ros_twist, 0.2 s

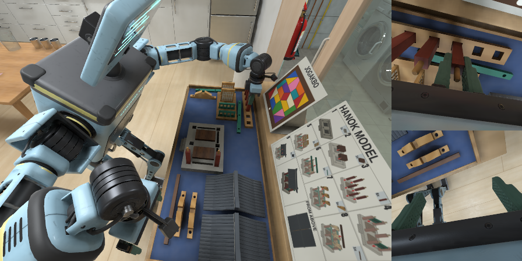R 402 -363 1030, 0 0 -100, -1 -100 0, 110. L 626 329 894, 0 0 -100, 14 -99 0, 17. Base. Camera 549 -438 1506, -18 62 -76, 96 27 -1

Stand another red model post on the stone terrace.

right_twist: {linear: {x: 0.000, y: 0.000, z: 0.000}, angular: {x: 0.00, y: 0.00, z: 0.00}}
right_gripper: {position: 0.110}
left_twist: {linear: {x: -0.001, y: 0.000, z: 0.056}, angular: {x: 0.00, y: 0.00, z: 0.00}}
left_gripper: {position: 0.000}
cmd_vel: {linear: {x: 0.000, y: 0.000}, angular: {z: 0.00}}
